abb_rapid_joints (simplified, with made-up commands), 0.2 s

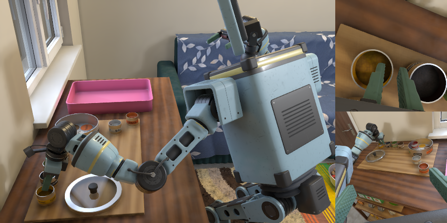R joints 99 36 -23 127 -70 70 5, 365 -60 1196, 1 95 -30, 100 -3 -6, 110. L joints 7 60 62 84 -136 97 27, 273 813 882, 16 35 -92, 92 -40 1, 20. Torso joints 355. Base. Camera -639 995 1625, 70 -53 -48, -60 -80 1
T_ROB_R: MoveAbsJ [98.9,36.1,-23.2,127.5,-70.1,69.9,4.6], v10, fine, tool0;
T_ROB_R: g_MoveTo 110.0;
T_ROB_L: MoveAbsJ [6.7,59.8,61.9,84.2,-135.7,96.8,26.9], v10, fine, tool0;
T_ROB_L: g_MoveTo 20.1;
Set_torso [355.2];
Set_base [0.0,0.0,0.0];

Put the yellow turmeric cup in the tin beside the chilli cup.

T_ROB_L: MoveAbsJ [6.6,59.5,61.9,84.4,-135.7,96.6,26.9], v20, fine, tool0;
